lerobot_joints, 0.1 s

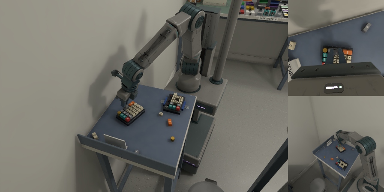R joints -12 21 -30 99 -8 58 79, 534 -169 916, -1 -31 -95, -100 2 0, 14. Torso joints 363. Base. Camera 1063 278 1563, -63 -40 -66, -50 87 -4
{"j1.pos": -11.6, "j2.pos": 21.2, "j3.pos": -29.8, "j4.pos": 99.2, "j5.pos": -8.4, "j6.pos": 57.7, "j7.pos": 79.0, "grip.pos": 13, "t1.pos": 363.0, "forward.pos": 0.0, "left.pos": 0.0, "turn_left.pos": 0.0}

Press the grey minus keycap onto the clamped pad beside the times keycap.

{"j1.pos": -18.7, "j2.pos": 14.0, "j3.pos": -29.6, "j4.pos": 108.5, "j5.pos": -12.8, "j6.pos": 56.7, "j7.pos": 85.2, "grip.pos": 0, "t1.pos": 363.0, "forward.pos": 0.1, "left.pos": 0.0, "turn_left.pos": 0.0}
